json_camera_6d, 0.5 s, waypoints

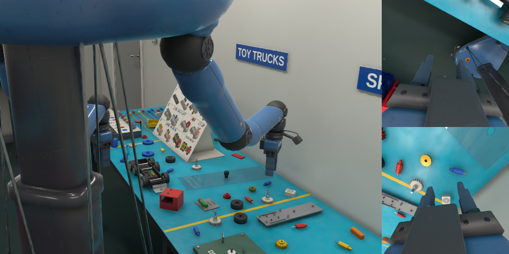R 295 158 1428, -3 96 26, 37 -24 90, 51. L -334 129 1460, -1 95 31, 63 25 -74, 52. Base. Camera 668, 1 -95 -31
{"right": {"position": [0.295, 0.158, 1.428], "rotation": [-0.930, -0.120, 0.346, 0.366, -0.237, 0.900], "gripper": 0.051}, "left": {"position": [-0.334, 0.129, 1.460], "rotation": [0.776, -0.184, 0.604, 0.631, 0.247, -0.735], "gripper": 0.052}, "base": [0.000, 0.000, 0.000]}

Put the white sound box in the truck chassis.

{"right": {"position": [0.362, 0.185, 1.395], "rotation": [-0.865, -0.163, 0.475, 0.502, -0.262, 0.824], "gripper": 0.051}, "left": {"position": [-0.334, 0.129, 1.460], "rotation": [0.776, -0.184, 0.604, 0.631, 0.248, -0.735], "gripper": 0.052}, "base": [0.000, 0.000, 0.000]}
